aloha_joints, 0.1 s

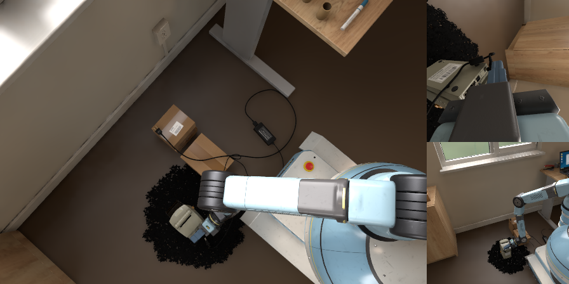R joints -36 116 6 78 -46 -71 -106, 445 458 215, 8 91 -41, 3 41 91, 0. Camera 538 281 1764, 7 -12 -99, -76 -65 2
[-0.622, 2.020, 0.111, 1.364, -0.800, -1.234, -1.843, 0.00]

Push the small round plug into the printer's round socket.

[-0.624, 2.034, 0.110, 1.343, -0.801, -1.226, -1.835, 0.00]
